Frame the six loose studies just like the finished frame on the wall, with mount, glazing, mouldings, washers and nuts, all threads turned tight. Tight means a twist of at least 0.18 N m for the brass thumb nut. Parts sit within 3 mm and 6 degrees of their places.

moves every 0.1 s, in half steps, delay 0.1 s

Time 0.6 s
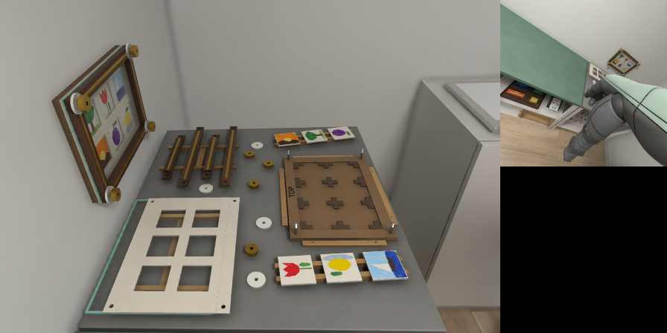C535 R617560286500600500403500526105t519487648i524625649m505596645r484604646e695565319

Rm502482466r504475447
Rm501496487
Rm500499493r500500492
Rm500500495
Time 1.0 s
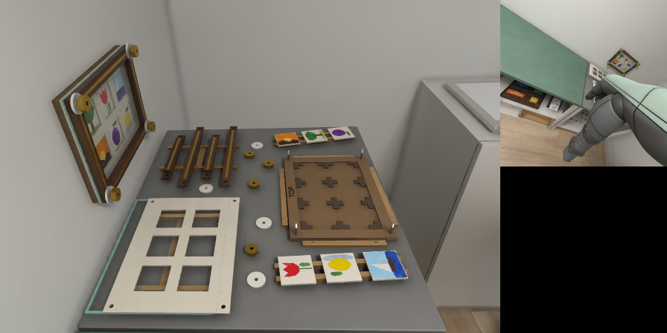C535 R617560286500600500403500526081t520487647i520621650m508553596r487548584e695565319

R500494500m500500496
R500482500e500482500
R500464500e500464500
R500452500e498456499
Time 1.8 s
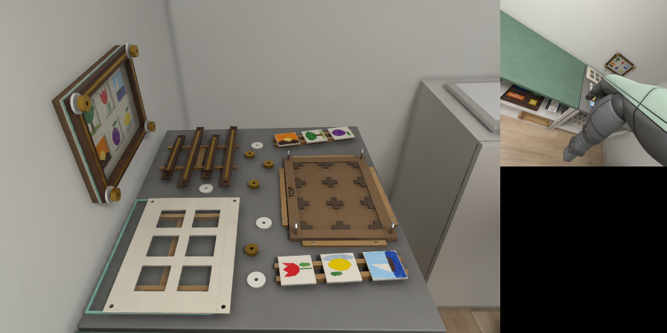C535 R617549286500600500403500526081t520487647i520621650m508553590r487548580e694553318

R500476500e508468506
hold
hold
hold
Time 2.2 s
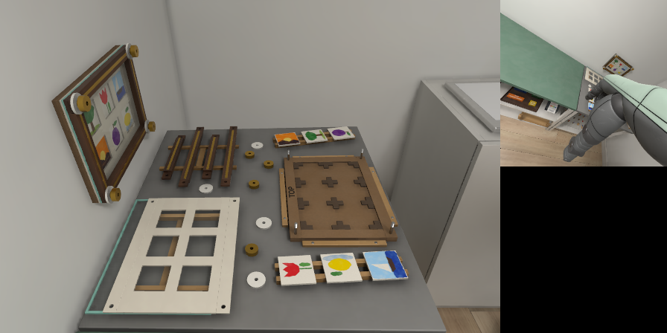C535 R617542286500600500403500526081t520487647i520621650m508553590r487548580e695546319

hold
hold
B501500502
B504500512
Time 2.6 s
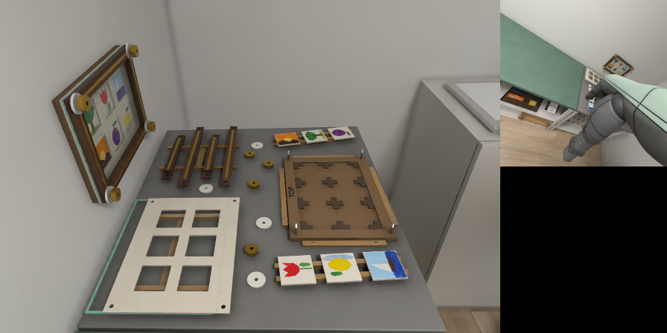C535 R617542286500600500403500526081t520487647i520621650m508553590r487548580e695547319

B509500526
B513500540
R497502498 B517501548
R499502497 B518501552
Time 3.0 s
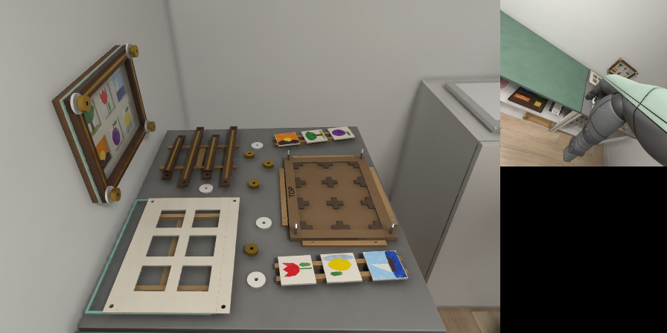C535 R618542280500600500402500520081t520487647i520621650m508553590r487548580e694547316

R501500498 B517501550
B515501544
B512500534
B507500520
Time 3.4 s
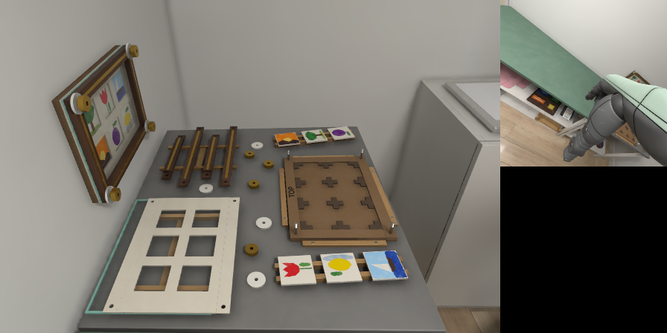C535 R622543260500600500400500505081t520487647i520621650m508553590r487548580e691547308

R501498503 B504500507
R499498504 B507500501
B515500499
B525500500
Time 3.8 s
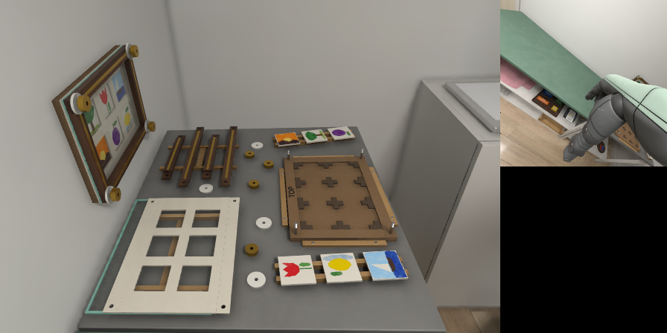C535 R623542254500600500400500500081t520487647i520621650m508553590r487548580e690547306

B534500500
B542500500
B548500500
B553500501
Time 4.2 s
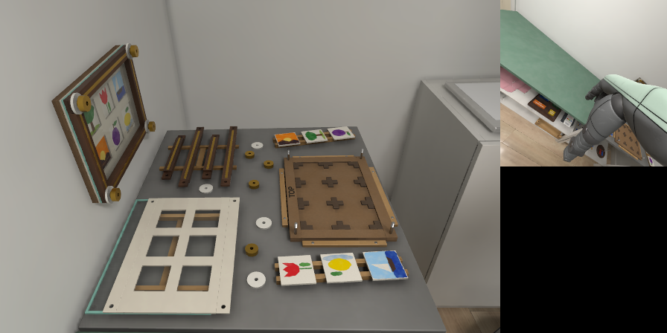C535 R608542254500600500400500500081t520487647i520621650m508553590r487548580e675547306

B556500501
B558500501
B559500501
B559500501
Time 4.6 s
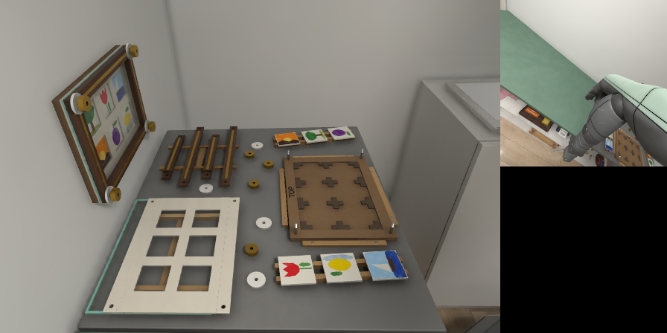C535 R584542254500600500400500500081t520487647i520621650m508553590r487548580e651547306

B556500500
B552500500
B547500500
B541500501
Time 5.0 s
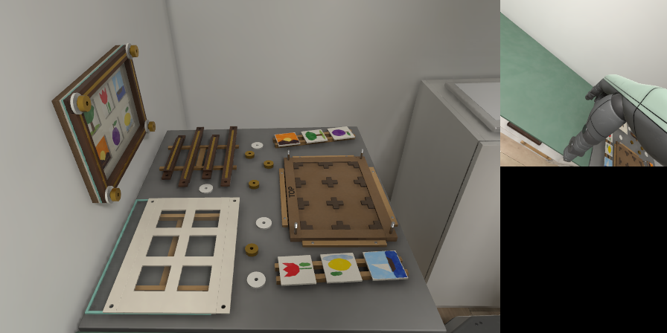C535 R559543254500600500400500499081t520487647i520621650m508553590r487548580e626547306

B533500501
B525500500
B516500500
hold
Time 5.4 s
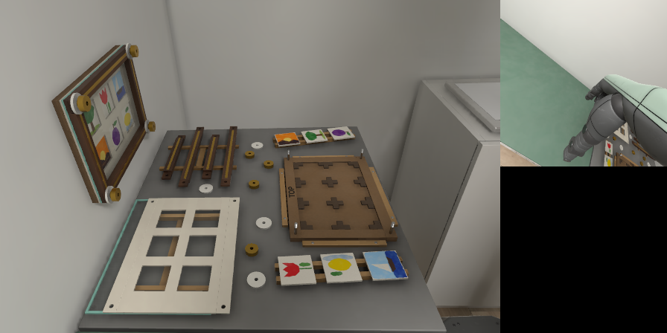C535 R543543254500600500400500499081t520487647i520621650m508553590r487548580e610547306

hold
hold
hold
hold
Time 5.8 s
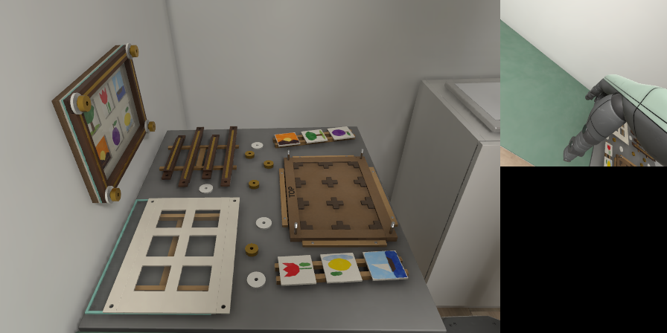C535 R543542253500600500400500499081t520487647i520621650m508553590r487548580e609547306

hold
R500500500
hold
hold
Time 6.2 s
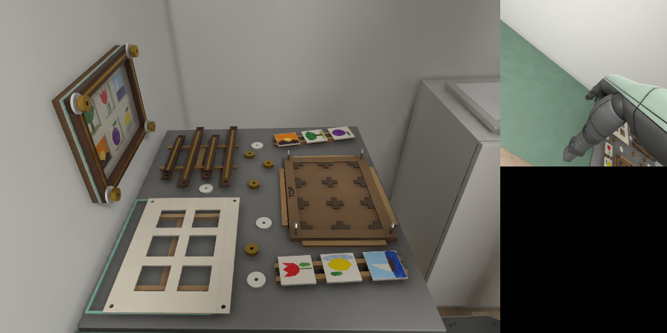C535 R542542254500600500400500499081t520487647i520621650m508553590r487548580e609547306

hold
R502494516495500511500t500501500i500499500
R507490533490502522500t500504501i500496500
R513490549485502529500t500508501i500494500
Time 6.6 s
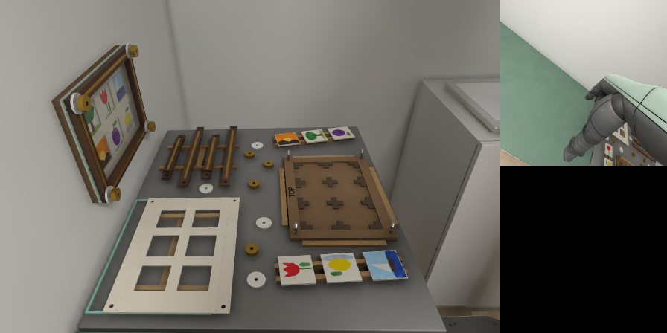C535 R542542255497600499400497499080t520487648i520619650m508553590r487548580e610548307

R514492562485502533500t500510501i500494499
R513494567485502536500t500510500
R512498568487504534500t500510500
R511502570487504530500t500510500i500497499
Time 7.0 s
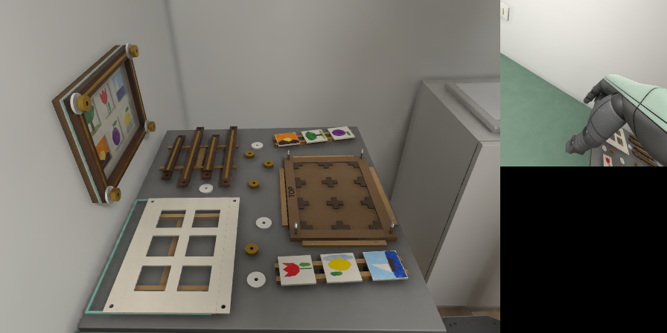C535 R544540267472595488404473502063t520499649i520608651m508553590r487548580e624556324

R511504573488506528500t500511500i500493500
R514504584491510528500t500504500i500491500
R514504594494516527500t500503500i500496500
R514504601495526521500t500499500i500501500
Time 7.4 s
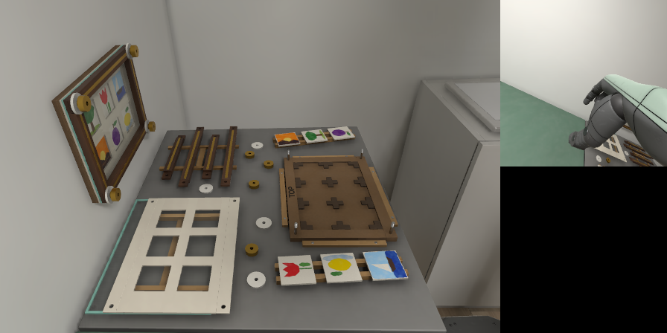C535 R546539280454587482411455509049t520510649i520604650m508553590r487548580e641560348

R513502605497536515500t500507500i500495500m500500499r500500499
R511502606498546506500t499500500i500499500m500499500r499500500
R508502602499556494500t500502500i500499500m500499500r499500500
R506500598497562486500t500499500m500500501r500500501
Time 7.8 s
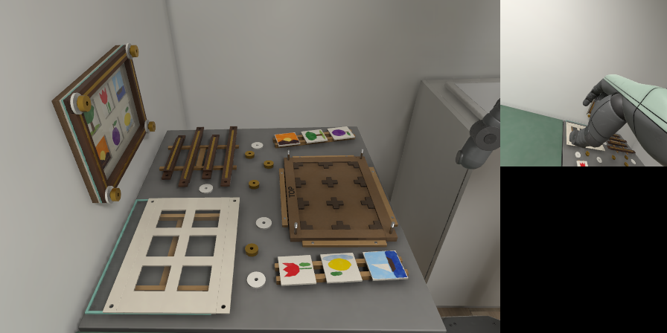C535 R549539304439579491422444528043t520513649i520599650m508553589r487548580e652558362

R505500590496566481500r501500500
R503498582492566476500
R502498576487564472500
R500500560488552478500
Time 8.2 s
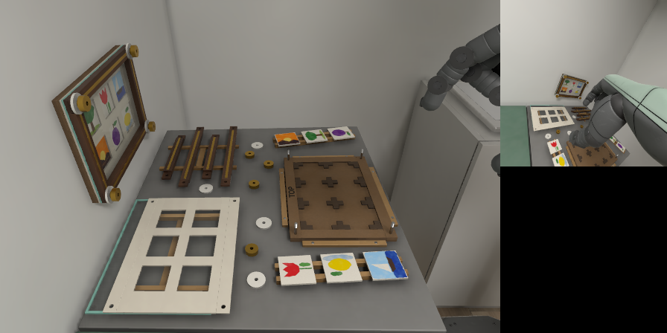C535 R551539328452586516441455567044t520513649i520599650m508552590r487548580e644560350

R499500531493528488500
hold
hold
hold
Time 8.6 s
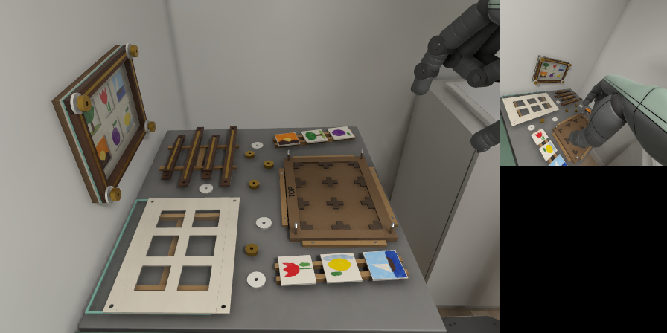C535 R552540336465592520455465582044t520513649i520599650m508552590r487548580e635560341

R498500499501500498500
hold
hold
R504498505501500506500
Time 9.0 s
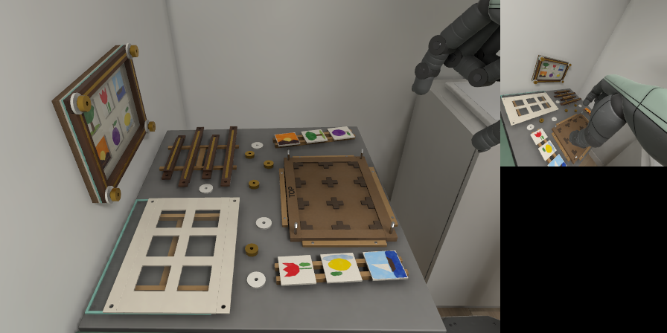C535 R552540336466592520455465582044t520513649i520599650m508552590r487548580e634560341

R505496511501498513500
R506494516504496519500
R507492522505498525500
R507492529503502521500
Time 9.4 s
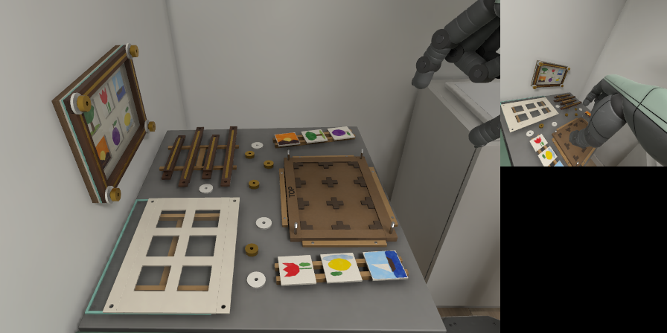C535 R552539338460589521456462581044t520513649i520599650m508552590r487548580e640560346

R506494531498510513500
R503496528493518500500
R499504523488524489500
R497522519488524485500
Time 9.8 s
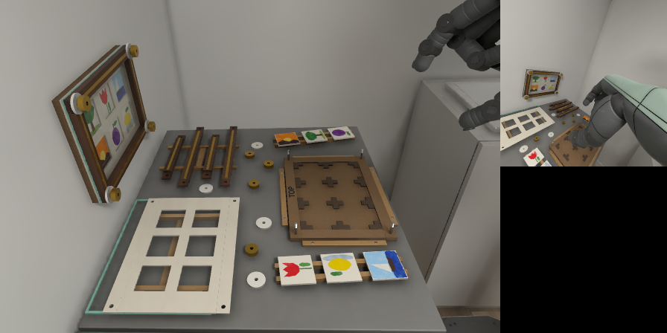C535 R553537345451584523467458584044t520513649i520599650m508552590r487548580e644560349

R498542513490520486500
R499564509490514486500
R500578507491512489500
R500584507492510490500
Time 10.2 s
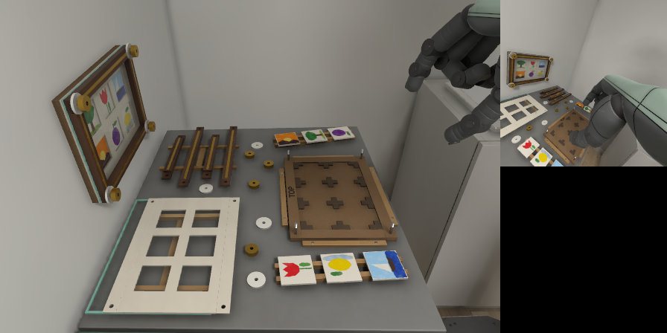C535 R553546348464591522476468592044t520513649i520599650m508552590r487548580e640560346

R498586506491510489500
R498588506491510489500
R498586506491510489500
R500584507491508489500
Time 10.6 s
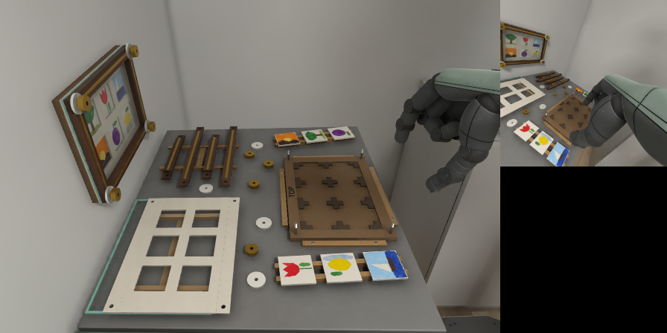C535 R553566349473595518482476595044t520513649i520599650m508552590r487548580e645560348

R500584507489508491500
R500586507491510492500
R498586506491510492500
R498586506489508491500
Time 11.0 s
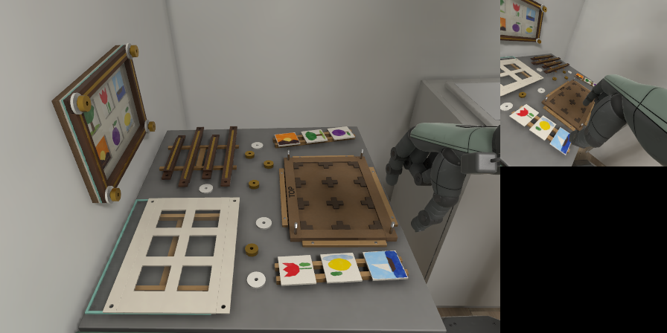C535 R554586351481597513488485598044t520513649i520599650m508552590r487548580e647560349

R498584506489508491500
R500584507489508491500
R500578507491508492500
R499560504493506493500
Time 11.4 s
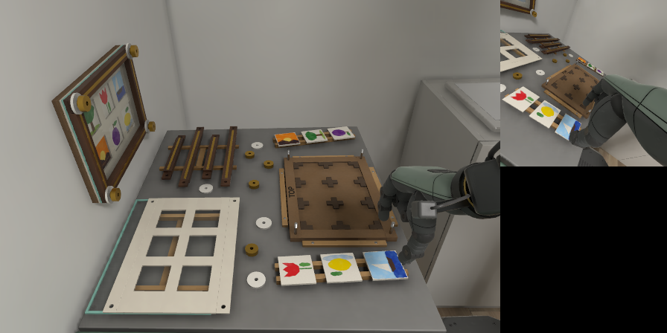C535 R554605352489599506493493600044t520513649i520599650m508552590r487548580e646560348

R499540502495502497500
R502520501
R502504501498500499500
hold
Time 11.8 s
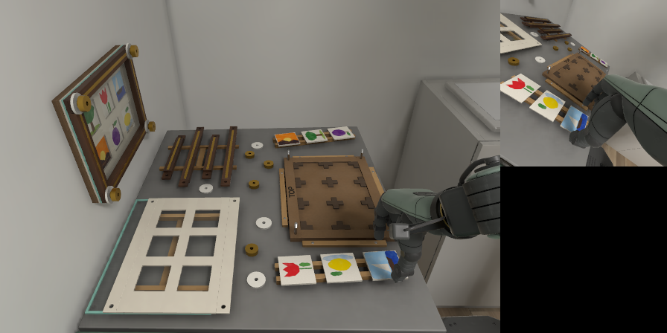C535 R554615352493600503496497600044t520513649i520599650m508552590r487548580e645560347

hold
R500510500
R500520500
R503528499502502501500
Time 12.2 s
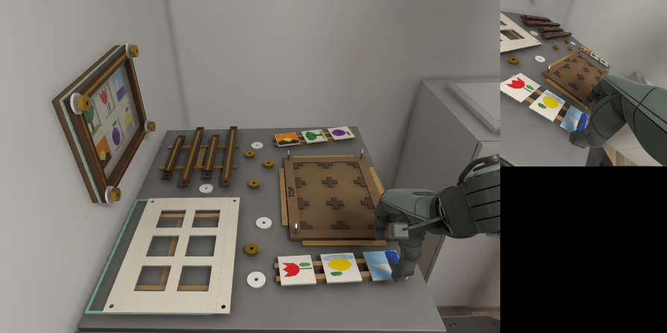C535 R554616352493600502496498600044t520513649i520599650m508552590r487548580e645560347

R501530498
R500524500
R500514500
R500506500
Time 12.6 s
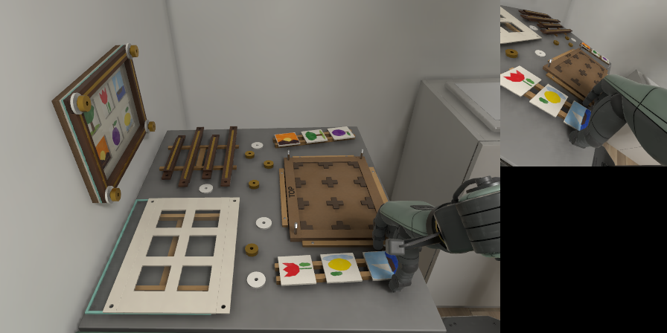C535 R554622352493600503497497600044t520513649i520599650m508552590r487548580e645560347

hold
hold
Rt500501500i500499500
Rt500505500i500496500
hold
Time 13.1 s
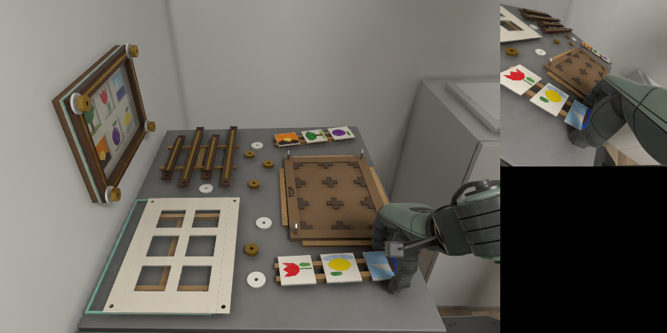C535 R554623352493600503497497600044t520513649i520599650m508552590r487548580e645560347

Rt500505500i500496500
Rt500504500i500495500
Rt500504500i500495500
Rt500501500i500498500m500500499
Rt500504499i500496499m500500496r500500497
Rr500500496
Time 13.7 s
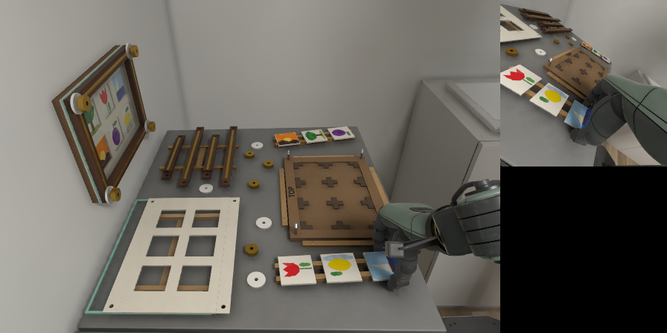C535 R554623352493600503497497600036t519518649i520594650m508552590r487548580e645560347

Rt500506499i500494499m500500496
Rm500500496r500500496
Rm500500496
Ri501495500m500500496r500501497
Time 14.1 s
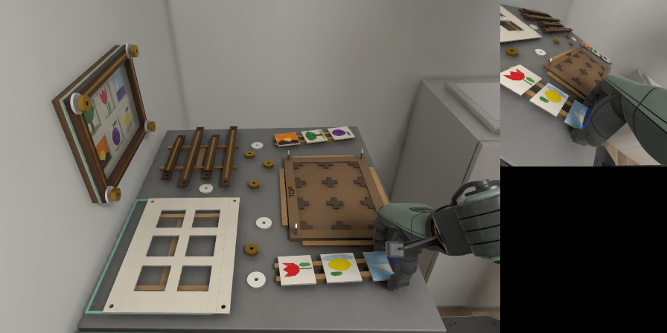C535 R554623352493600503497497600036t519518648i519593650m508553584r487548575e645560347

R500498500
R499488502
R497474508r499501499
R491458528501500496500
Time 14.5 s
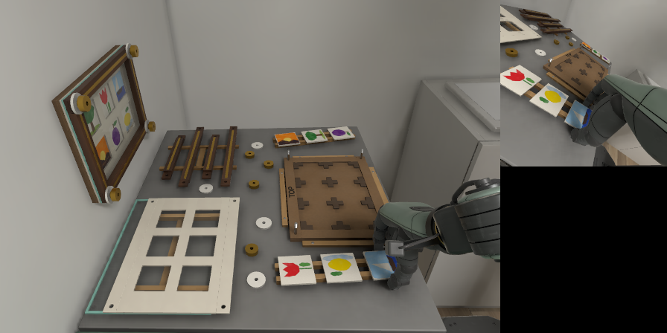C535 R554622353493600503497497600036t519518648i520594650m508553581r487549572e645560347

R483450551501502488500
R473458576501504484500
R465474595501504481500
R463490605502504479500
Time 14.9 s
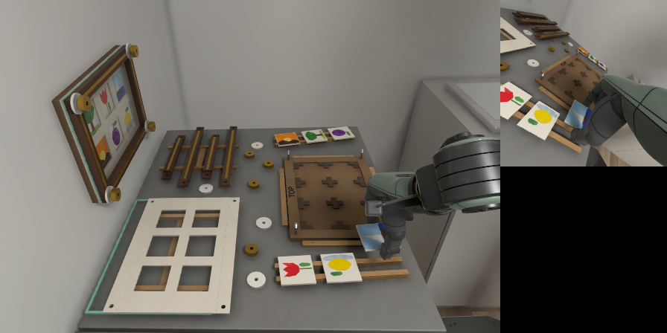C535 R552613361498600503498497600036t519518648i520594650m508553581r486550572e640560345

R462496610502504479500
R462500610503502478500
R462500610503502478500
R462500610502504479500
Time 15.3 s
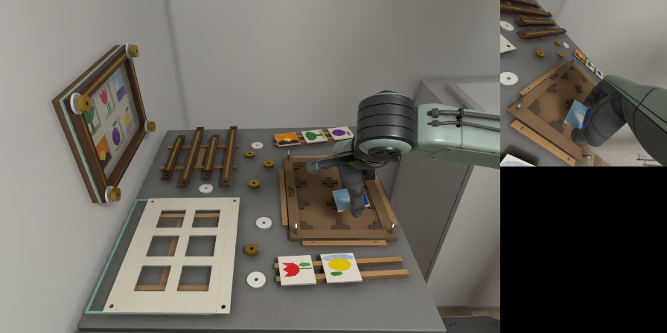C535 R545611384515599502500498600036t519518648i520594650m508553581r486550572e624559347

R462502610503504481500
R465506602503502481500
R468510594502502482500
R473512576502502487500
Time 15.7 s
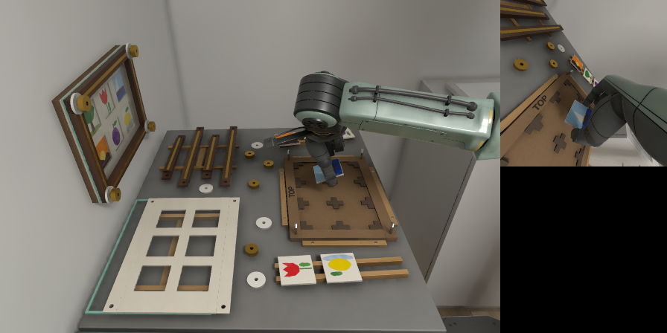C535 R537611411533594501503498600036t519518648i520594650m508553581r486550572e604553356

R480514554502502489500
R489510531502500494500
hold
R500500500
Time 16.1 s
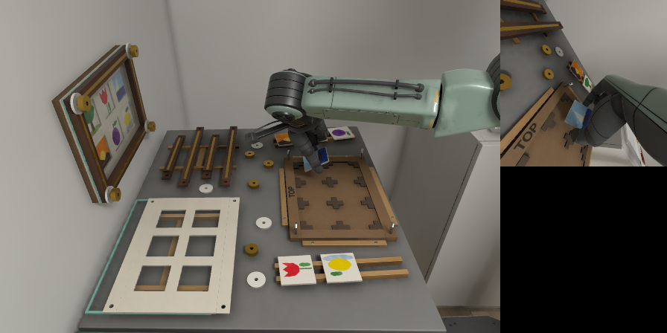C535 R533614424541591501504498600036t519518648i520594650m508553581r486550572e592546363

hold
hold
R496506499502500501500
R492516497501500503500
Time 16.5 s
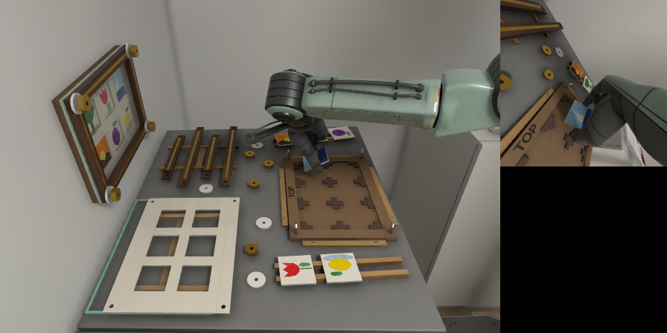C535 R533614424541591501503497600036t519518648i520594650m508553581r486550572e592546363

R491522496501498503500
R491526496502498504500
R494520498
R496510499
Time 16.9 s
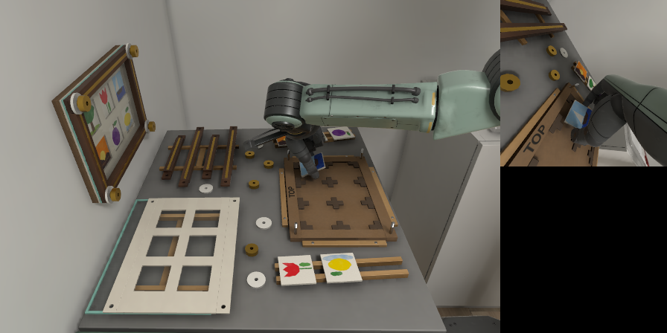C535 R531618424539592503503496600036t519518648i520594650m508553581r486550572e591546363

hold
hold
Rt501505500
Rt501502500i500498500
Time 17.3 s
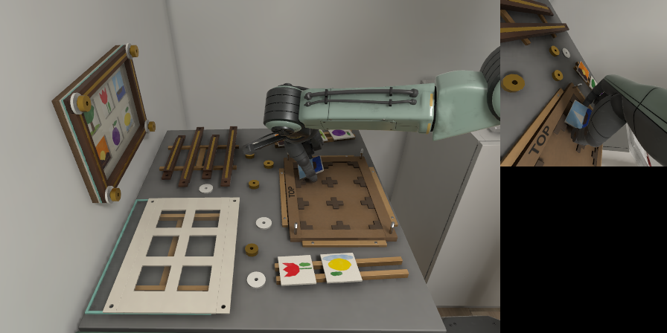C535 R531620424539592503503496600036t519518648i520594650m508553581r486550572e590545363

Rt499500500i500501500
Rt500499500
Ri500501500
Rt500499500i500501500
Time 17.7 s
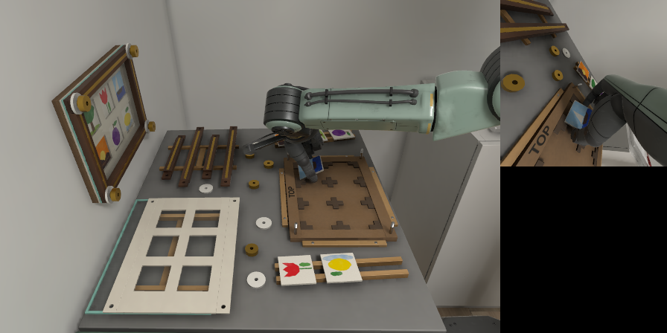C535 R531620424539592503503496600038t519517648i520595650m508553581r486550572e590545363

Rt500498500i500502500
Rt500496500i500504500
Rm500500503r500499503
Rm500500506r500499505
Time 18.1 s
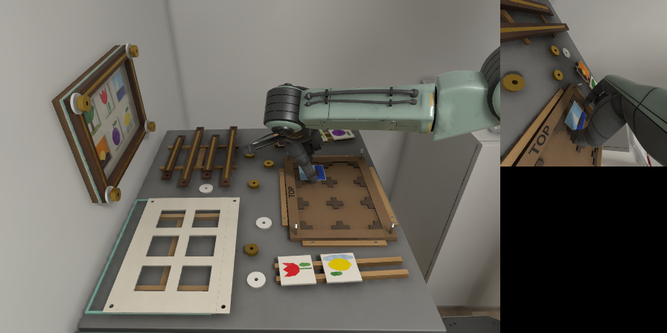C535 R531620424539592503503496600042t519514649i520598650m508553581r486550572e590545363

Rm500500507r500499506
Rm500500505
Rm500500503r501499503
hold
Rr500500501
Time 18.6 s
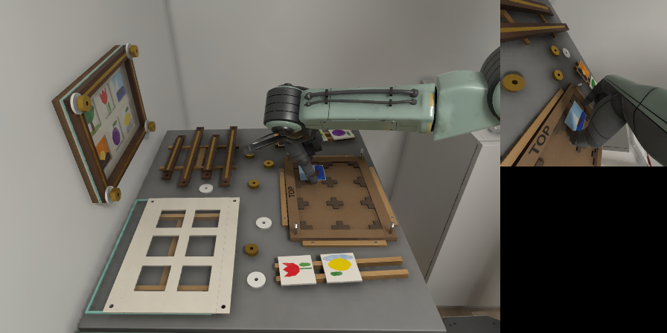C535 R531620424539592503503496600044t519513649i520599650m508552589r487548579e590545363

hold
R500492500
R500482500
R501470491500490500500
R502462479500476500500
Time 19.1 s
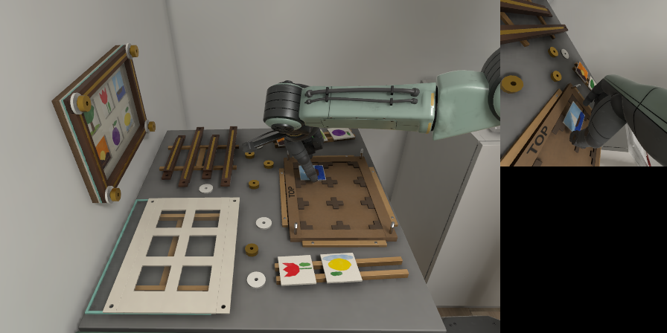C535 R530618424538592503503496600044t519513649i520599650m508552589r486548579e591546363

R503466466500462500500
R506478456500448500500
R506490448499440497500
R505498446499438497500
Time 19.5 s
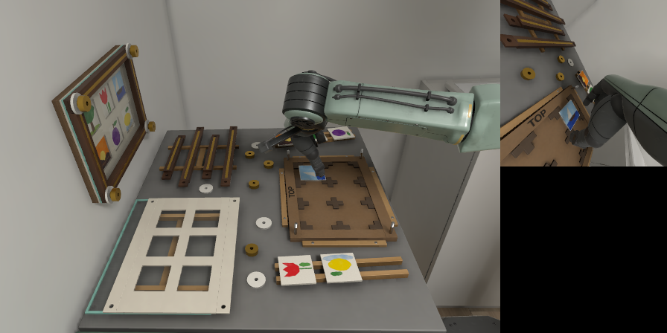C535 R531611419537592511481496598044t519513649i520599650m508552589r486548579e604553356

R505500446500436500500
R509502448500436500500
R510502446500436500500
R508502445500434500500
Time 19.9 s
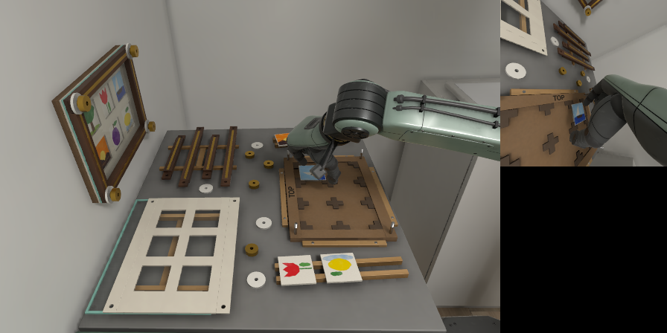C535 R532610406527592529432496574044t519513649i520599650m508552589r486548579e623558349

R507502447500434500500
R507502450497436501500
R508500452497440501500
R507500457499444502500
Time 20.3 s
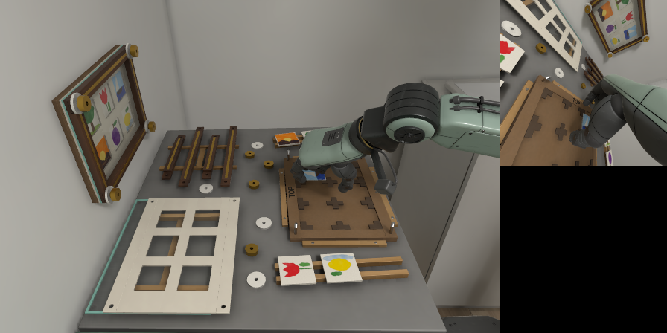C535 R532611396513591539407497538044t519513649i520599650m508552589r486548579e640560345

R508502460500446500500
R505502460498446499500
R505502460497448501500
R507500461497448501500
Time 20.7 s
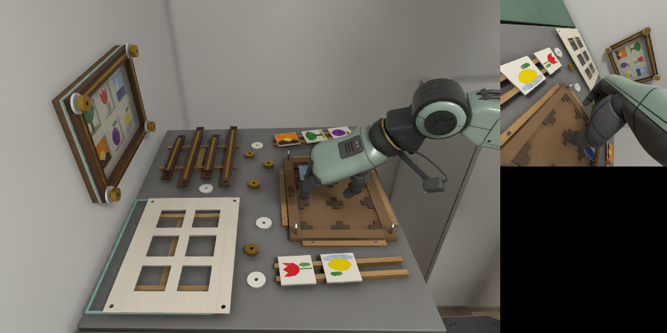C535 R533611386496591541400498495044t519513649i520599650m508552589r486548579e648559342

R507502461498446499500
R505502460498446499500
R506502458498442499500
R506500456498438499500
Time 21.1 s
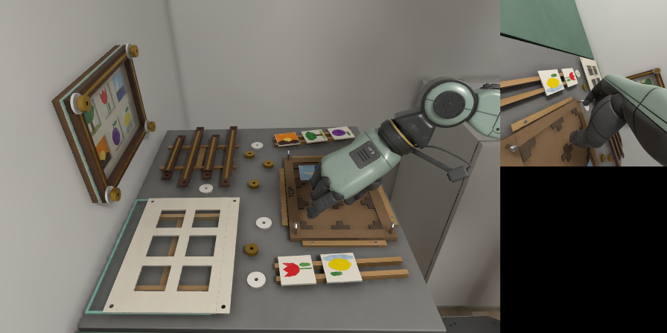C535 R534611376479591535413498452044t519513649i520599650m508552589r486548579e650559341

R506500456497438501500
R504502455498436499500
R504502455498434499500
R504504455498434499500
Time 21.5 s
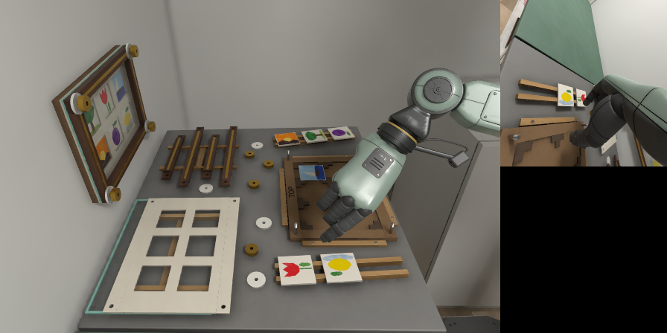C535 R535610365465591522445498417044t519513649i520599650m508552589r486548579e645560343

R503512456498436499500
R502518461497442498500
R503520471497456498500
R502518479498472499500
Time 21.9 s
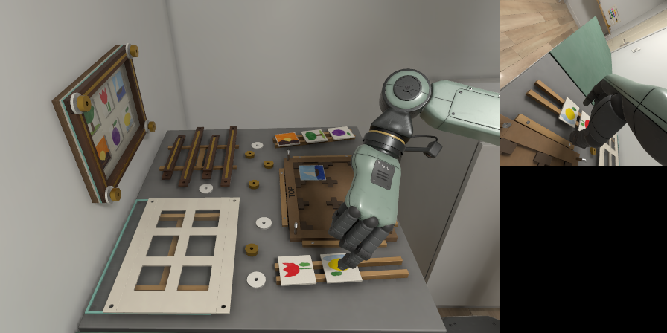C535 R535613355459591503489498401044t519513649i520599650m508552589r486548579e635560347

R501510491499486497500
hold
R500500500500500500500
hold
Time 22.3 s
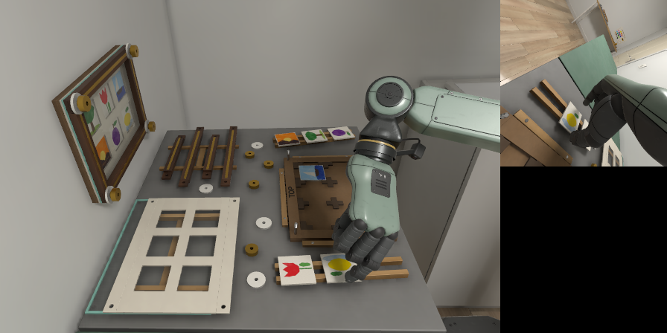C535 R535615352459591497503498400044t519513649i520599650m508552589r486548579e631559349

hold
R497508501
R497518501
R497528501
